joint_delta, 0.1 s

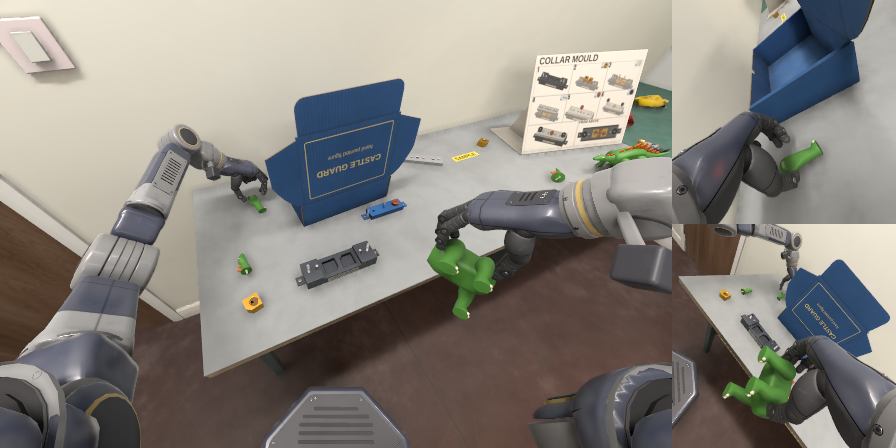R joints 85 92 -48 128 116 -83 6, 313 -201 1021, 0 0 -100, 71 71 0, 69, tips 13 6 124, 21 88 125, 4 91 125, -12 83 121, -28 85 109. L joints 29 72 -48 36 77 -76 -58, 674 258 826, 0 -2 -100, -61 80 -1, 44, tips 15 -18 124, 24 -76 125, 7 -76 125, -10 -40 66, -21 -39 60. Torso joints 469. Base. Head 0 49. Camera 112 0 1327, 66 0 -75, 0 -100 0

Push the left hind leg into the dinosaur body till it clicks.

R500500501500501500500485t502523499i499485499m501491499r500501500 L495484501487496516482501t500500500i500500500m500500500r500500500l500500500 B500500500 E501500
